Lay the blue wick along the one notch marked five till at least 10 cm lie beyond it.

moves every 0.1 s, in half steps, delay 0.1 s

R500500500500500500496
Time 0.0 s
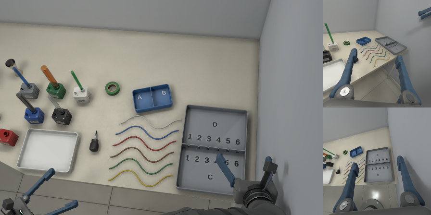C563 R539742329498561579599513493124e476651262 L400774320574523563565501424124e277771243

R492508507500496500500
R481522519499490498487
R461544535499480496500
R445562553498472494487
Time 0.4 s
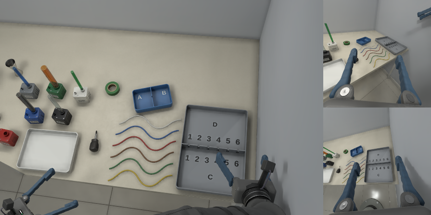C563 R537745331494562579599512498111e477652264 L400774320574523563565501424124e277771243

R432576563496466493500
R427584569496462493492
R425586569496460493500
R429584568498458492493
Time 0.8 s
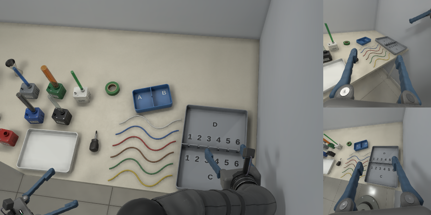C563 R525758342481564574598508518094e479660274 L400774320574523563565501424124e277771243

R432582565498456492500
R437578561498456492492
R441578560496456493500e503576564
R443576560498456492493e485590572
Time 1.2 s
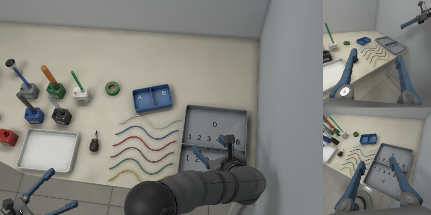C563 R515771352466567566591504542079e481670285 L400774320574523563565501424124e277771243

R443578560498456492500e471604574
R443578560497454490493e466612571
R443578558497454490500e465618563
R443578558495454491492e471618555
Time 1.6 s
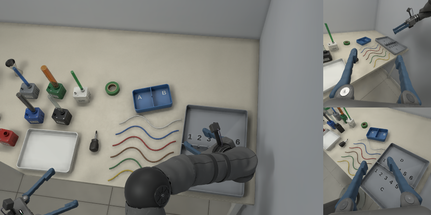C563 R506784362454570554577501564065e476688296 L400774320574523563565501424124e277771243

R443578558496456493500e481616546
R445578559498456492493e491616538
R445578559498456492500e503612530
R445578559498456492494e510616524
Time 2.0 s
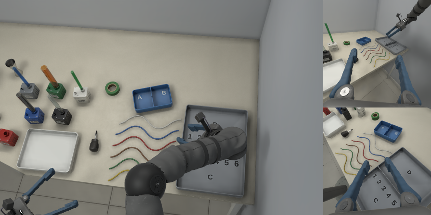C563 R496796372445574539558500582050e474707303 L400774320574523563565501424124e277771243

R446576557498456492500e521614519
R450572553498458492497
R457562545498466494500
R469546535500474494500
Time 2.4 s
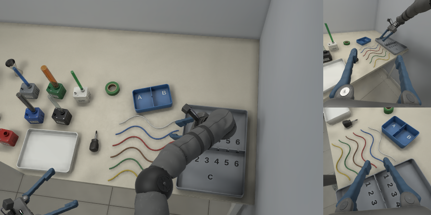C563 R488808381440577522536501593041e479726306 L400774320574523563565501424124e277771243

R480530523501484496500
hold
hold
hold
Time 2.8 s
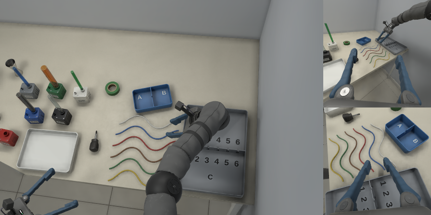C563 R485812384440578518529500596041e483732305 L400774320574523563565501424124e277771243

hold
hold
R493514504
R485530507
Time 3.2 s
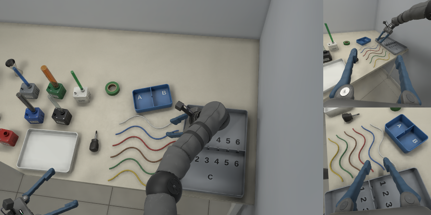C563 R485812384440578518529500596041e483732305 L400774320574523563565501424124e277771243

R479546507
R477552507
R481546506
R489540504
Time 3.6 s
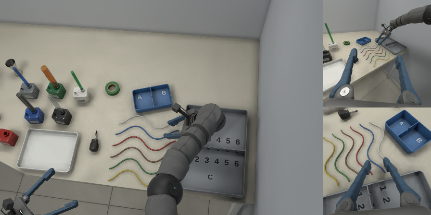C563 R481820385440578518529500596041e484739305 L400774320574523563565501424124e277771243

R495532504
R499528503
R498520501
hold
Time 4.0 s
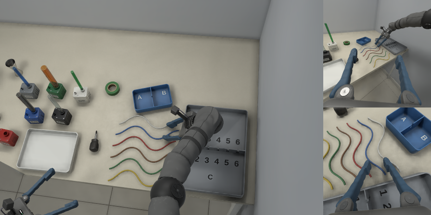C563 R481825386440578518529500596041e485744304 L400774320574523563565501424124e277771243

hold
hold
R500504500500500500490
R500506500500500500490
R500506500500500500490
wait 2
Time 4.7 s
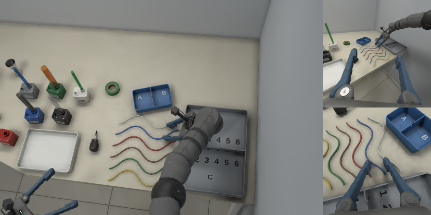C563 R481825386440578518529500596031e486744304 L400774320574523563565501424124e277771243

R500506500500500500469
hold
hold
hold
R500504500
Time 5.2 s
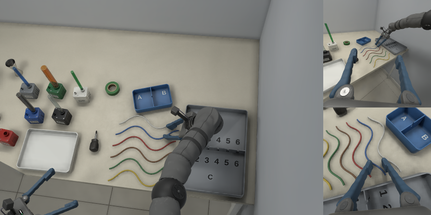C563 R481826386440578518529500596008e486744304 L400774320574523563565501424124e277771243

hold
hold
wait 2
R500480500
R498458501501502502500
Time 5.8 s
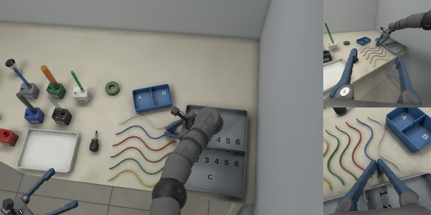C563 R481826386440578518529500596002e486744304 L400774320574523563565501424124e277771243

R497434505503506501500
R494422508503512501500
R492408513503524503500
R489398518506534505500
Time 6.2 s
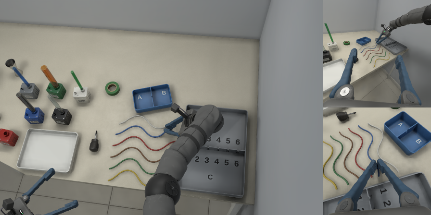C563 R481816386440577522534499594002e478732306 L400774320574523563565501424124e277771243

R488390523506542505500
R489386524508544504500
R493386525508546506500
R498386526508546506500
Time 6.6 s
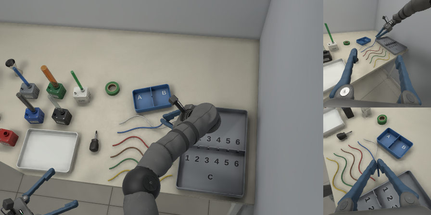C563 R479798390445574539555497584002e464716305 L400774320574523563565501424124e277771243

R504386526508546506500
R510384526508546506500
R516386524508546506500
R520386525508548506500
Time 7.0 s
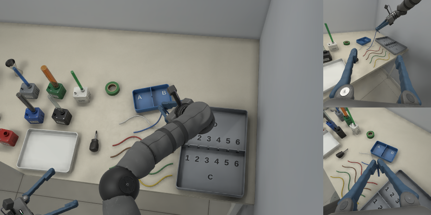C563 R479779394455570555575495566002e454703300 L400774320574523563565501424124e277771243

R524388524508548506500
R531390524508548506500
R540402521508546506500
R555416521508546506500e484456476
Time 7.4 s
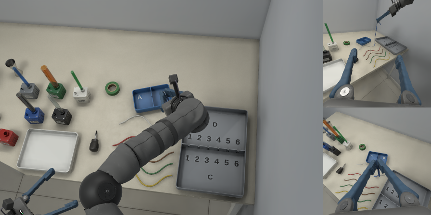C563 R484760398470566569590496543002e446695295 L400774320574523563565501424124e277771243

R572436517508548506500e497466484
R589456516508548506500
R602476512508548506500
R609494512508546506500
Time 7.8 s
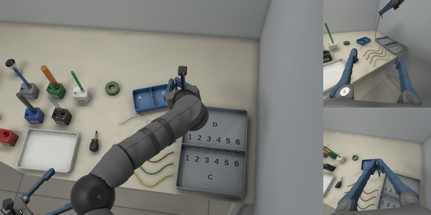C563 R495750401487562577598498518002e447691293 L400774320574523563565501424124e277771243

R605522507506536505500
R596548506503526501500
R586570500500518500500
R578584495497514499500
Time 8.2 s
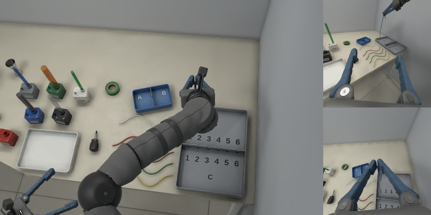C563 R512754403501560580600500498002e452696297 L400774320574523563565501424124e277771243

R577592486497512499500
R579596479496512499500
R580596469494512500500
R577596459494512500500
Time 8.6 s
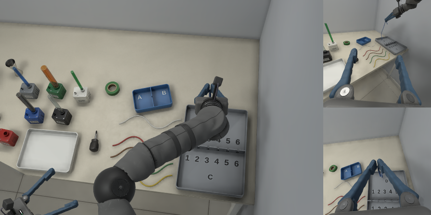C563 R525769400507561579600500491002e459704301 L400774320574523563565501424124e277771243

R570594449494512500500e526550517
R563594439494512500500e517548514
R549590428494512500500
R539582423494512502500
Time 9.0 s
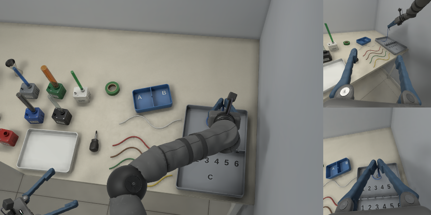C563 R537784392512564576599500485002e462712304 L400774320574523563565501424124e277771243

R527566431496510501500
R517550447496508501500
R509528468
hold
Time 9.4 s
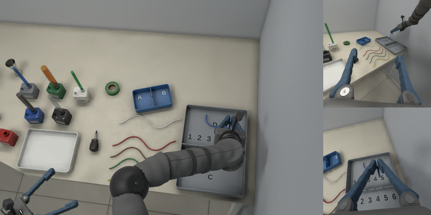C563 R541795381515566574598500479002e462715304 L400774320574523563565501424124e277771243

hold
hold
hold
R500500500
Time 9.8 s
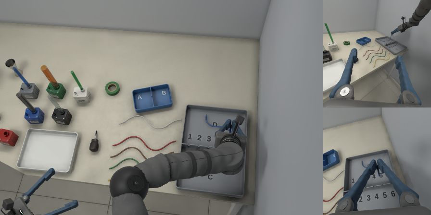C563 R541796380516566573598500479002e462715304 L400774320574523563565501424124e277771243

hold
hold
hold
hold
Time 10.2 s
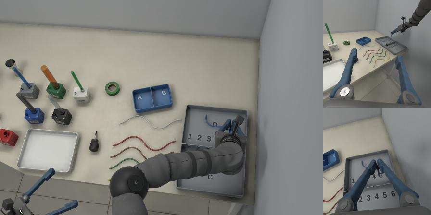C563 R541796380516566573598500479002e462715304 L400774320574523563565501424124e277771243

hold
hold
R502520487500502500500
R504542472498504501500
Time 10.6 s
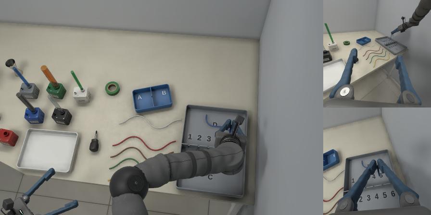C563 R541796380516566573598500479002e462715304 L400774320574523563565501424124e277771243

R507568456496506501500
R509578447496508501500
R507574443
R506564444498504501500
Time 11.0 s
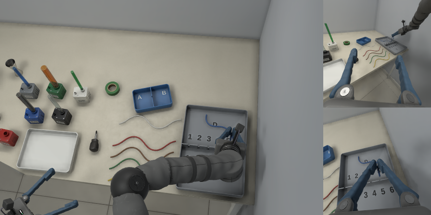C563 R543806373518568571597500476002e462721305 L400774320574523563565501424124e277771243

R502548447
R497538451498502501500
R493530456
R488524462
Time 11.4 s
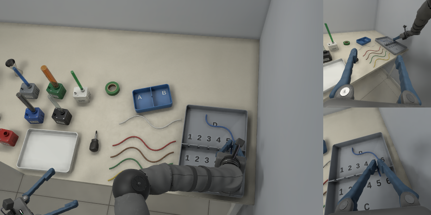C563 R543814365519568571597500474002e462724305 L400774320574523563565501424124e277771243

R481522466
R476518470498500501500
R472514471
R473512468
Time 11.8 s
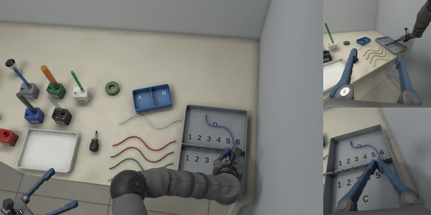C563 R540818359519569570597500474002e459725305 L400774320574523563565501424124e277771243

R477510461
R481512452498500501500
R485514440
R489516430496500501500
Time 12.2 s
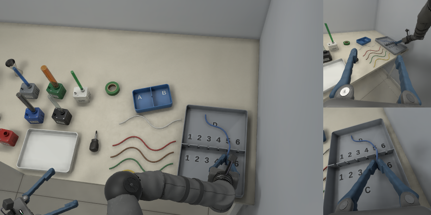C563 R536820352519569570597500474002e456725304 L400774320574523563565501424124e277771243

R493516431
R494514439
R496510459
hold
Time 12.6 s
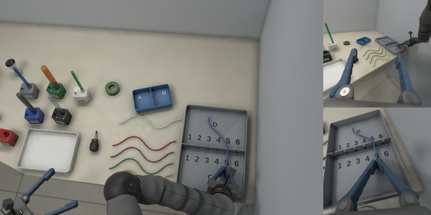C563 R535822341519570569596500474002e456726304 L400774320574523563565501424124e277771243

hold
hold
hold
hold
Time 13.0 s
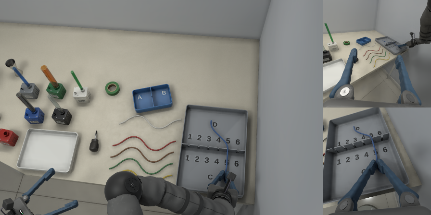C563 R534822340519570569597500474002e456726304 L400774320574523563565501424124e277771243

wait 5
R500500500500500500522
hold
hold
hold
R500498500500500500506
R500486500
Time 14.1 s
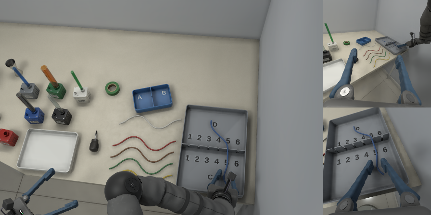C563 R534822340519570569597500474029e457726304 L400774320574523563565501424124e277771243

R500468500500500500510e491480497
R498448501e484466495
R492436500500500500525
R478426505
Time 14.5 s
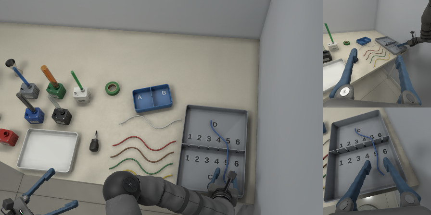C563 R534817340519570569597500474045e454721304 L400774320574523563565501424124e277771243

R464418505500500500533
R452416509
R446418508498500501518e448414466
R452432507e466410466
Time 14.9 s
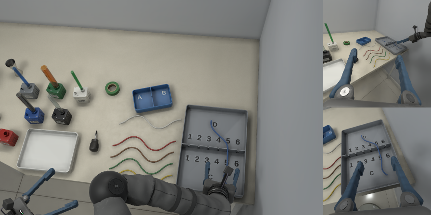C563 R528804341519570569596500474094e446710299 L400774320574523563565501424124e277771243

R462446506e484414469
R476466503e496442480
Re501468489
hold
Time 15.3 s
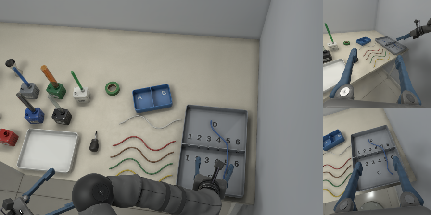C563 R522795342519570568596500474099e443699295 L400774320574523563565501424124e277771243

hold
hold
hold
hold
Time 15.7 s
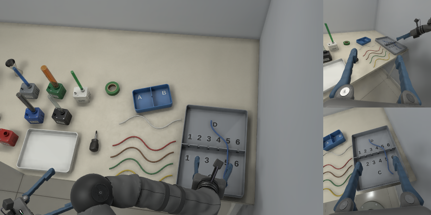C563 R522795342519571568596500474099e444698295 L400774320574523563565501424124e277771243

hold
hold
hold
hold
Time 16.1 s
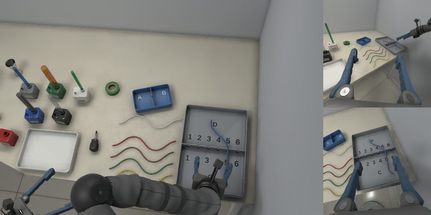C563 R522795342519571568597500474099e444698295 L400774320574523563565501424124e277771243

hold
hold
hold
hold
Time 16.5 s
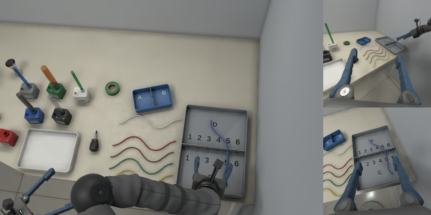C563 R522795342519571568597500474099e444698295 L400774320574523563565501424124e277771243

done
